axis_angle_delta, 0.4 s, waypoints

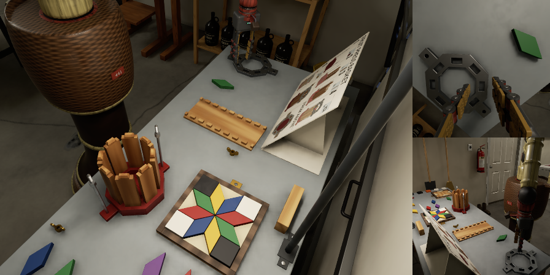R 502 397 68, 0 0 -100, -63 -78 0, 45. Base. Camera 908 -548 719, -33 57 -75, 84 54 3

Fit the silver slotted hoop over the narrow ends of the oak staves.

position: -1.3 0.8 0.0; rotation: -0.04 0.01 -1.00 5.0
base: 0.0 0.0 0.0
